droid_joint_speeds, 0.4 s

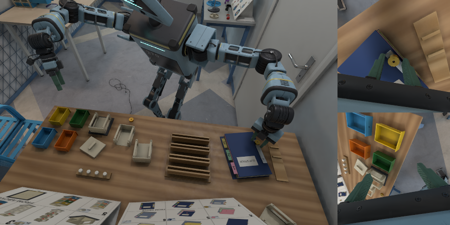R joints 151 44 -116 82 -60 65 64, 633 -244 961, 23 34 -91, -50 -76 -41, 100. L joints 96 103 -69 85 -84 86 -33, 323 704 851, -1 0 -100, 27 96 0, 38. Torso joints 316. Base. Camera 913 569 1583, -54 -33 -78, -54 84 2

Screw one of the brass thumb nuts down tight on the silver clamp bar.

[0.00, 0.00, 0.00, 0.00, 0.00, 0.00, 0.00, 0.09, -0.05, 0.01, 0.04, 0.00, 0.02, -0.02, 1.96, 0.65, -0.002, 0.000, 0.000, 0.000]
